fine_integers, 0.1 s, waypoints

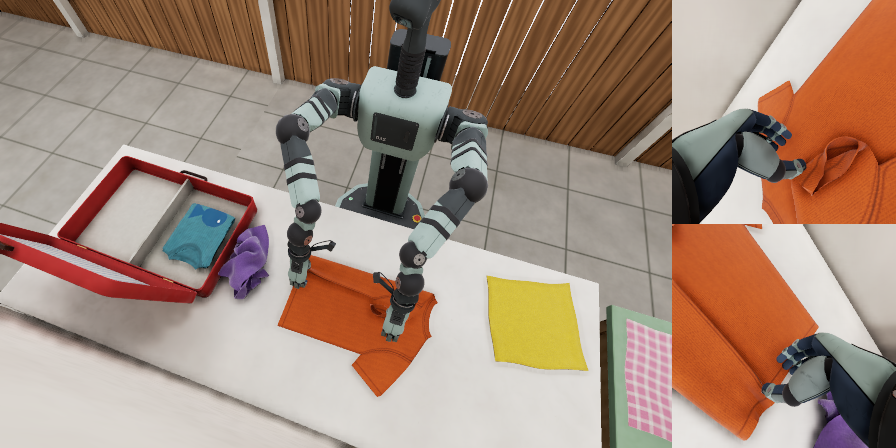R 609 -122 45, -31 1 -95, 95 3 -31, 33, tips 13 17 104, 18 62 105, 3 62 105, -10 62 102. L 670 161 50, -17 -1 -98, -98 -3 17, 32, tips 13 -17 104, 18 -62 105, 3 -62 105, -11 -62 102. Base. Camera 949 102 1082, -45 -17 -87, -34 94 0
60948,-12234,4483,-20161,-20723,3203,3277,1268,1672,10427,1756,6216,10472,324,6203,10498,-1028,6237,10196,67024,16091,4958,21575,-20962,-1784,3242,1270,-1678,10418,1777,-6180,10509,335,-6180,10529,-1076,-6220,10190,0,0,0

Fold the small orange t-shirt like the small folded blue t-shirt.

64684,-12177,9189,-21482,-22114,617,3261,1264,1684,10428,1767,6291,10470,274,6271,10493,-1025,6243,10192,68910,16142,9293,22375,-21746,-300,3244,1267,-1690,10419,1792,-6244,10522,339,-6173,10533,-1090,-6222,10178,6,21,2
